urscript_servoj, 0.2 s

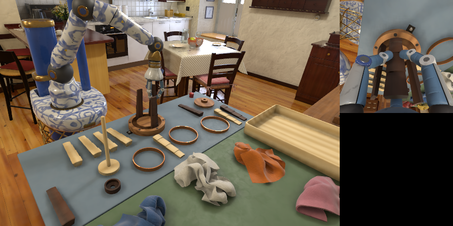R joints -29 26 29 101 -23 61 72, 356 330 132, 8 -12 -99, 99 -6 8, 16, tips 0 -16 146, 15 7 147, -13 8 148. Torso joints 482. Base. Camera 1155 -274 598, -65 59 -49, 66 75 4
servoj([-0.5143, 0.4577, 0.5143, 1.7680, -0.4020, 1.0657, 1.2637])
rq_move(226)
set_thumb([0.000, -0.016, 0.146])
set_index([0.015, 0.007, 0.147])
set_middle([-0.013, 0.008, 0.148])
set_torso([0.482])
set_base([0.000, 0.000, 0.0000])

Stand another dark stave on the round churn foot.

servoj([-0.5150, 0.4604, 0.5136, 1.7685, -0.4029, 1.0628, 1.2646])
rq_move(253)
set_thumb([0.000, -0.012, 0.145])
set_index([0.009, 0.009, 0.145])
set_middle([0.004, -0.003, 0.137])
set_base([0.000, 0.000, 0.0001])
